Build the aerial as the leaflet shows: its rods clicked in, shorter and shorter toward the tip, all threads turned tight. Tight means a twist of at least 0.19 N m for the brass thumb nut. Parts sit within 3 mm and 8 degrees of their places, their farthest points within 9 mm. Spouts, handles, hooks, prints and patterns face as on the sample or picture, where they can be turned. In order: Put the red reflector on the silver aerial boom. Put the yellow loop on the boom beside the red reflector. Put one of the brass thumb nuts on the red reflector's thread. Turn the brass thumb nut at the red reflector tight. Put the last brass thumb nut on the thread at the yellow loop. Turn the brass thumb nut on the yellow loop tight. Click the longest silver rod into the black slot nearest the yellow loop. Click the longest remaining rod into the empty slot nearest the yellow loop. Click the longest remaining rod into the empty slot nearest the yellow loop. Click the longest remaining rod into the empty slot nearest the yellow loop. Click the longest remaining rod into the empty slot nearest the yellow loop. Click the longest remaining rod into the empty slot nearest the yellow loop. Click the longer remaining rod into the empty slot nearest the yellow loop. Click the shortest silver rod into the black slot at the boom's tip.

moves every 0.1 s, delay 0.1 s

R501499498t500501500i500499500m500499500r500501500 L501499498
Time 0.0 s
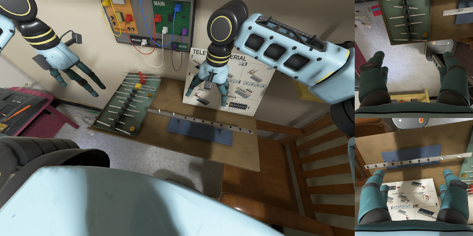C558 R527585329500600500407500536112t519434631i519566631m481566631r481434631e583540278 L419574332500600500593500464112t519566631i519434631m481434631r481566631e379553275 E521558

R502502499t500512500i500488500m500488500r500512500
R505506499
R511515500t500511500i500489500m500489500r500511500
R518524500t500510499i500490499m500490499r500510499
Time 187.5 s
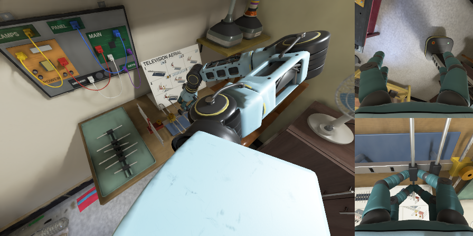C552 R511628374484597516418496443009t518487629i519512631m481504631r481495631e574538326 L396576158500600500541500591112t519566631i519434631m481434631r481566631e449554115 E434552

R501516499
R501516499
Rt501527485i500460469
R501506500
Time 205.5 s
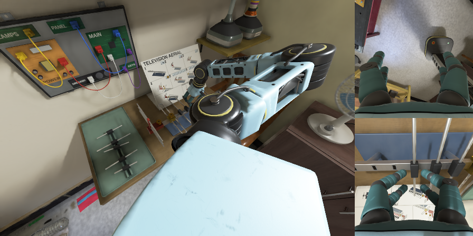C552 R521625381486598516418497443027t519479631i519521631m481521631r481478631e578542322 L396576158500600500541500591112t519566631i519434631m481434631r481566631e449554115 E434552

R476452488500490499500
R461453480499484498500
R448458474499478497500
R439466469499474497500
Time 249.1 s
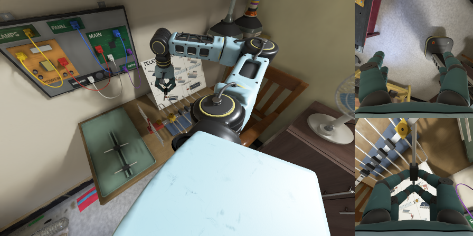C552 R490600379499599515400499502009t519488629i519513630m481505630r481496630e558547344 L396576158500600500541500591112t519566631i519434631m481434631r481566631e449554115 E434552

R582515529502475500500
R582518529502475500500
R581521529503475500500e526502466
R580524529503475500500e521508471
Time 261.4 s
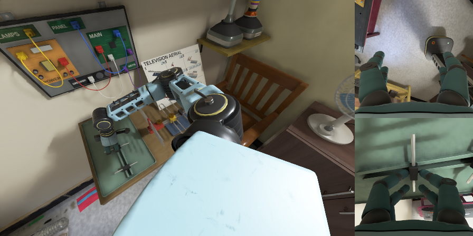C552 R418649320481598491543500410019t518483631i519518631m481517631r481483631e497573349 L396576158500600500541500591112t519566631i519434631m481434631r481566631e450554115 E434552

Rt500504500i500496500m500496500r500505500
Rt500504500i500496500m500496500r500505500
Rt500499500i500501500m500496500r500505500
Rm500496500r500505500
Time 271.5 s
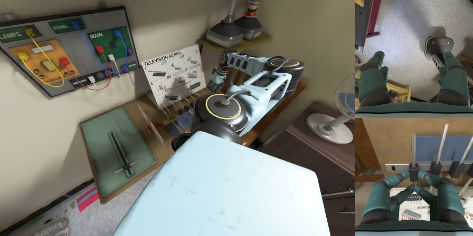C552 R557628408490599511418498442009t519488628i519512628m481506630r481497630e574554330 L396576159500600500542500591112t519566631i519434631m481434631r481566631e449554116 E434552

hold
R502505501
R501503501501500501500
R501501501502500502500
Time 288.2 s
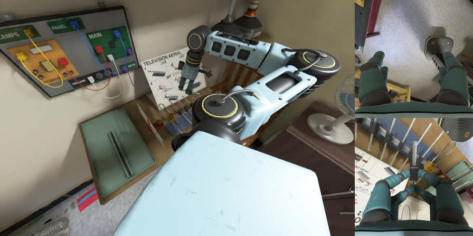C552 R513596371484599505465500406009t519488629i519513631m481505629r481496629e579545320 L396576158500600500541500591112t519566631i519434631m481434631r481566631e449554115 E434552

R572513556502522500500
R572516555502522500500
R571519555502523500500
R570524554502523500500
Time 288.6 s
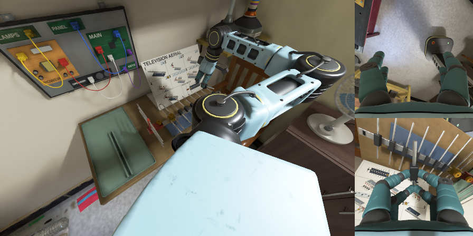C552 R534600389485598510445500417009t519488629i519513631m481505629r481496629e581547317 L396577158500600500541500591112t519566631i519434631m481434631r481566631e449554115 E434552

R568529552502523500500
R564535548502521500500
R558539543502519500500
R546540534502516500500
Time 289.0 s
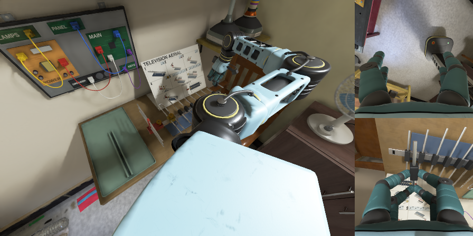C552 R555609404486598513427499432009t519488629i519513631m481505629r481496629e578549322 L396577158500600500541500591112t519566631i519434631m481434631r481566631e449554115 E434552

R534539525502512500500
R522532516
R513524509502504499500
R506514504
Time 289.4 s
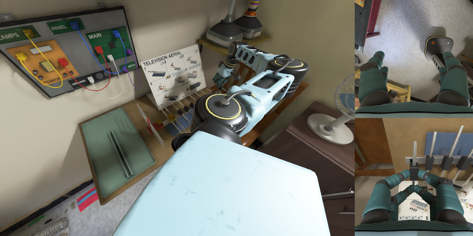C552 R565621412487598516419499441009t519488629i519513631m481505629r481496629e574553328 L396577158500600500541500591112t519566631i519434631m481434631r481566631e449554114 E434552

R503507501
hold
hold
hold
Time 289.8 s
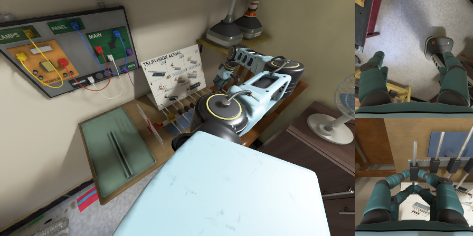C552 R566624413488598517419500442009t519488629i519513631m481505629r481496629e574555329 L396577158500600500541500591112t519566631i519434631m481434631r481566631e449554115 E434552

hold
hold
R500499499
R499499498
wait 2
Rt500526485i500457465
hold
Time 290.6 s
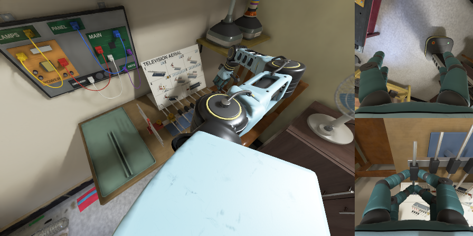C552 R566624413488598517419500442009t519488629i519513631m481505629r481496629e574554328 L396577158500600500541500591112t519566631i519434631m481434631r481566631e449554115 E434552

hold
R500502500499499500500
R500504500498498501500
R500506500498498501500
R499506500498498501500
R499507500
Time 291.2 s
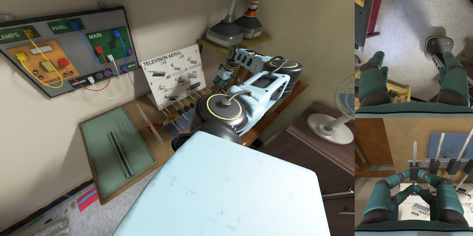C552 R566625413487598516420499441009t519488629i519513631m481505629r481496629e573555330 L396577158500600500541500591112t519566631i519434631m481434631r481566631e449554115 E434552

R500507499
R500507499500499500500
R500506499
R500505499
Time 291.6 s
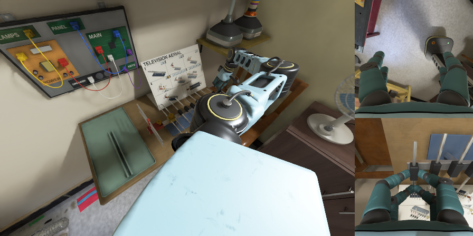C552 R566627413487598514420498440009t519488629i519513631m481505629r481496629e572556330 L396577158500600500541500591112t519566631i519434631m481434631r481566631e449554114 E434552

R500506499
R501509500
R501512500
R501514500
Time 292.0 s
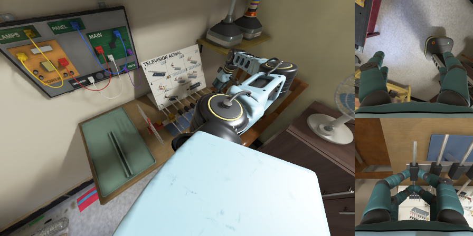C552 R566629413487598514420498439009t519488629i519513631m481505629r481496629e572557331 L396577158500600500541500591112t519566631i519434631m481434631r481566631e449554115 E434552

R501516500
R501517500t500528483i500458468
R501515500
R501507500
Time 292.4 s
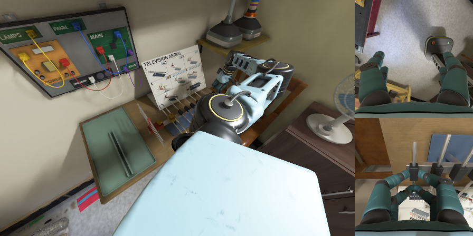C552 R566630414487598515420499440009t519487629i519512630m481505629r481496629e572558333 L396577158500600501541499591112t519566631i519434631m481434631r481566631e450554116 E434552

R501498500
R501497500
R501497500
hold
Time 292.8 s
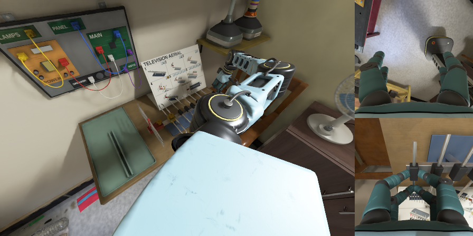C552 R566630413487598514420498440009t519488629i519513631m481505629r481496629e572557331 L396577158500600500542500591112t519566631i519434631m481434631r481566631e449554115 E434552

hold
hold
R500499499
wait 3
Rt499524487i500462474m500467475r500532475
Rt500511496i500482492m500485492r500515492
R501498500t500499500i500501500m500501500r500499500
R501498500t500497500i500503500m500504500r500496500
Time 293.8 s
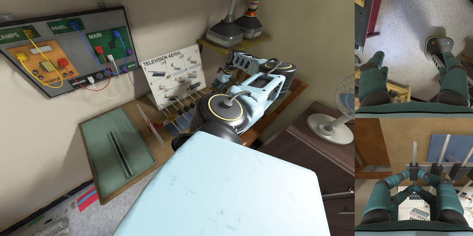C552 R565630413486598514420498439010t519487630i519513631m481505629r481496629e572557331 L396577158500600500541500591112t519566631i519434631m481434631r481566631e449554114 E434552

R501498500t500496500i500504500m500506500r500494500
Rt500491500i500507499m500513500r500486500
Rt500493501i500507499m500513501r500487501
Rt500497501i500504500r500489501
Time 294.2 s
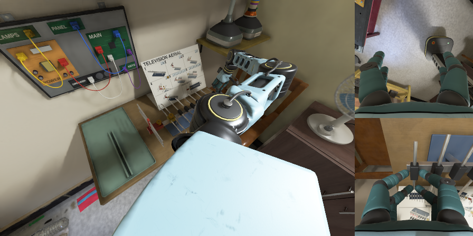C552 R566629413487598514420498439020t519482630i519518631m481512630r481489630e572557331 L396577158500600500541500591112t519566631i519434631m481434631r481566631e449554114 E434552

Rr500494501
hold
R500499499
Rt500499500
hold
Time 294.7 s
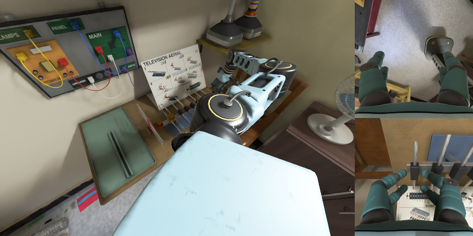C552 R566629413487598514421498439027t519479631i519522631m481521631r481478631e572557331 L396577158500600500541500591112t519566631i519434631m481434631r481566631e449554114 E434552

hold
R500495500
R500489500
R500479499
R501469498
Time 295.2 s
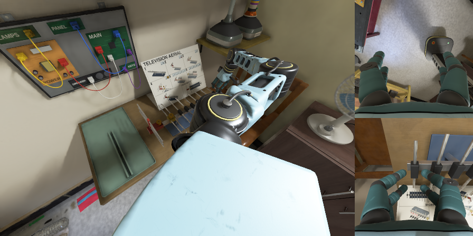C552 R566627413487598515421498439028t519478631i519522631m481521631r481478631e572556331 L396577158500600500541500591112t519566631i519434631m481434631r481566631e449554114 E434552

R505458492
R510451486
R516451477
R521455471
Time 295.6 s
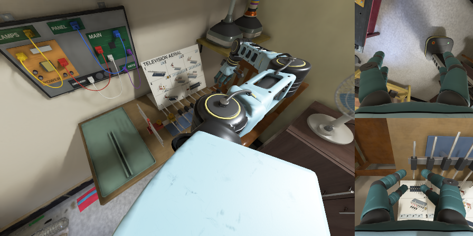C552 R568615410487598515420498439028t519478631i519522631m481521631r481478631e575552327 L396577158500600500541500591112t519566631i519434631m481434631r481566631e449554114 E434552

R522464469
R520472472
R516481478
R511489484
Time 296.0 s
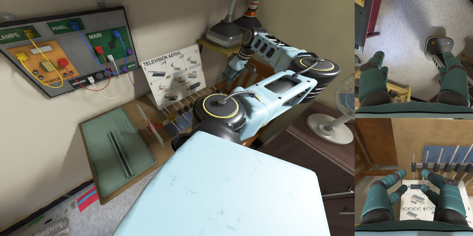C552 R574604402487598515420499439028t519478631i519522631m481521631r481478631e580548318 L396577158500600500541500591112t519566631i519434631m481434631r481566631e449554115 E434552

R506494491
hold
hold
hold
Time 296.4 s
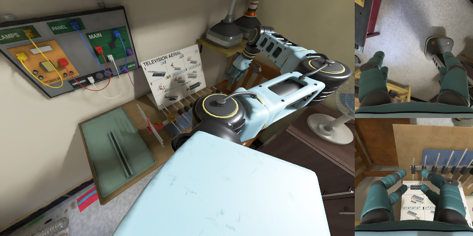C552 R576601399487598515420498439028t519478631i519522631m481521631r481478631e582547314 L396577158500600500541500591112t519566631i519434631m481434631r481566631e449554115 E434552

hold
hold
hold
hold
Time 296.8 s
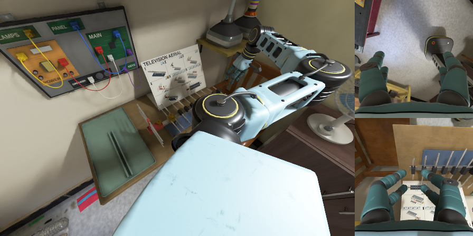C552 R576601399487598515421498439028t519478631i519522631m481521631r481478631e582547314 L396577158500600500541500591112t519566631i519434631m481434631r481566631e449554115 E434552

hold
hold
hold
hold
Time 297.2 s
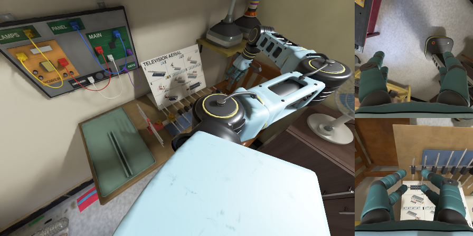C552 R576601399487598514421498439028t519478631i519522631m481521631r481478631e582547314 L396577158500600500541500591112t519566631i519434631m481434631r481566631e449554115 E434552

done
